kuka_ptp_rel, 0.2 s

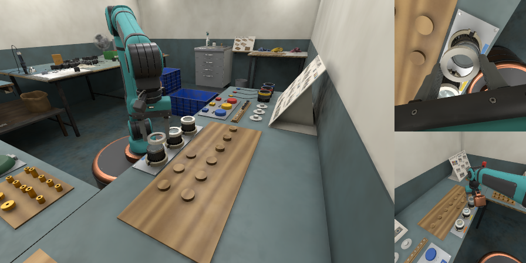R joints 58 2 104 0 74 -165, 382 -511 96, 1 0 -100, -96 -29 -1, 59. Camera 585 -986 391, -13 86 -49, 99 14 -2

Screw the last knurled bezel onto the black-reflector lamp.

PTP_REL {A1 0.15, A2 -0.09, A3 0.22, A4 -0.02, A5 -0.15, A6 -0.48}
GRIP(50.7)
